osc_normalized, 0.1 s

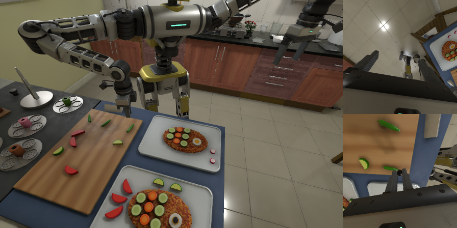R 248 -297 882, -1 0 -100, -92 39 1, 14. L 439 322 1122, 0 0 -100, 0 -100 0, 110. Base. Camera 776 -356 1357, -65 34 -68, 42 90 5

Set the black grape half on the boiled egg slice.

[0.097, 0.100, 0.002, 0.000, 0.000, 0.000, 0.77, 0.000, 0.000, 0.000, 0.000, 0.000, 0.000, -1.00, 0.000, 0.000, 0.000]
